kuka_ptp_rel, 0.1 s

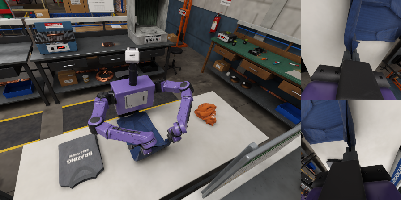R joints 100 25 91 73 -20 -137 13, 529 -112 1042, -25 0 -97, 97 0 -25, 4. L joints 122 19 56 77 101 107 99, 519 105 1022, -25 0 -97, -97 0 25, 8. Torso joints 729. Base. Camera 944 -322 1909, -65 36 -67, 43 90 7

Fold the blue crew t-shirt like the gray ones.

R: PTP_REL {A1 0.10, A2 0.08, A3 -0.05, A4 0.18, A5 0.11, A6 0.01, A7 0.11}
R: GRIP(0.0)
L: PTP_REL {A1 0.02, A2 0.04, A3 0.01, A4 0.09, A5 0.01, A6 -0.03, A7 0.06}
L: GRIP(7.3)
